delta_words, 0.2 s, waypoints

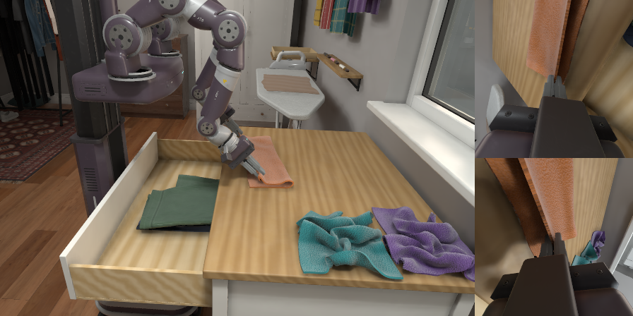R 87 490 922, 72 69 -4, 69 -72 7, 7. L 23 488 1260, 70 70 -14, -71 70 -11, 3. Base. Camera 680, 1 43 90, 100 -3 0

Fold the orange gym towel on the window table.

R down 2 near 1 tipaway 0 close 1 L left 1 down 4 tipaway 0 close 3
